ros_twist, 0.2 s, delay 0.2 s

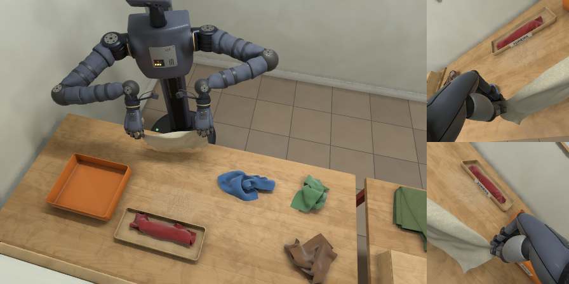R 466 -130 187, 0 1 -100, 99 -11 0, 0, tips 14 39 125, 21 51 126, 4 50 125, -12 47 122, -28 49 109. L 494 143 191, 0 0 -100, -99 10 0, 0, tips 16 -37 126, 22 -49 125, 3 -48 126, -12 -47 122, -28 -49 109. Base. Camera 1193 130 1219, -53 5 -85, 11 99 -1

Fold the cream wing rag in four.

right_twist: {linear: {x: -0.002, y: 0.000, z: 0.000}, angular: {x: 0.00, y: 0.00, z: 0.00}}
right_gripper: {position: 0.000}
right_thumb: {thumb_x: 0.000, thumb_y: 0.000, thumb_z: 0.000}
right_index: {index_x: 0.000, index_y: 0.000, index_z: 0.000}
right_middle: {middle_x: 0.000, middle_y: 0.000, middle_z: 0.000}
right_ring: {ring_x: 0.000, ring_y: 0.000, ring_z: 0.000}
right_little: {little_x: 0.000, little_y: 0.000, little_z: 0.000}
left_twist: {linear: {x: 0.000, y: 0.002, z: 0.001}, angular: {x: 0.00, y: 0.00, z: 0.00}}
left_gripper: {position: 0.000}
left_thumb: {thumb_x: 0.000, thumb_y: 0.000, thumb_z: 0.000}
left_index: {index_x: 0.000, index_y: 0.000, index_z: 0.000}
left_middle: {middle_x: 0.000, middle_y: 0.000, middle_z: 0.000}
left_ring: {ring_x: 0.000, ring_y: 0.000, ring_z: 0.000}
left_little: {little_x: 0.000, little_y: 0.000, little_z: 0.000}
cmd_vel: {linear: {x: 0.000, y: 0.000}, angular: {z: 0.00}}
